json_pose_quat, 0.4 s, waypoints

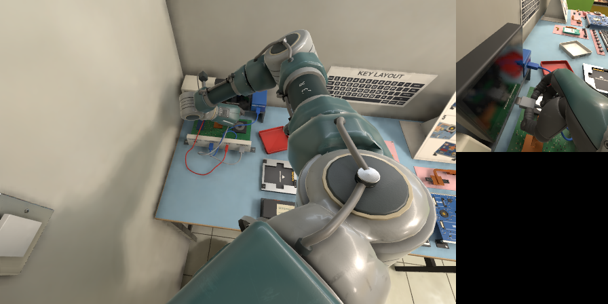R 497 -402 82, 33 -43 -84, -76 -65 4, 7, tips 19 30 107, 18 61 109, 7 44 67, -10 42 59, -22 41 54. Base. Head -40 60. Camera 104 -48 713, 37 -32 -87, -65 -76 0
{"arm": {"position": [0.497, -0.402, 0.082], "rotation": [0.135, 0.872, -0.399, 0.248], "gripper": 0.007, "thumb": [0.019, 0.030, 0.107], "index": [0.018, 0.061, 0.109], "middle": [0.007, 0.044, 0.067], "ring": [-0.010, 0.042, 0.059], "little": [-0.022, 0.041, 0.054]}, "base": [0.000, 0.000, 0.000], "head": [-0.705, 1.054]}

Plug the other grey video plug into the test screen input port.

{"arm": {"position": [0.499, -0.403, 0.083], "rotation": [0.134, 0.872, -0.399, 0.249], "gripper": 0.000, "thumb": [0.019, 0.032, 0.106], "index": [0.019, 0.055, 0.106], "little": [-0.021, 0.041, 0.054]}, "head": [-0.707, 1.051]}
